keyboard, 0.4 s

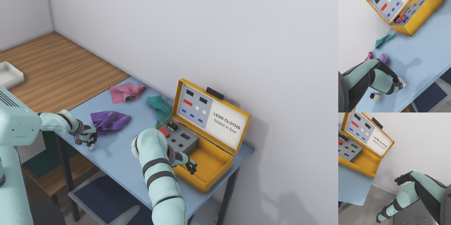R 67 827 676, 0 100 0, 90 0 44, 81, tips 13 -10 103, 18 89 104, 3 90 105. L -263 1072 1026, 0 100 0, -65 0 -76, 3, tips 13 -28 104, 13 -51 105, 5 -37 55. Base. Camera 1910, 4 65 76, 100 -6 0

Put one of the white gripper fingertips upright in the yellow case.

L> r49 x3 middle 0 -1 -2
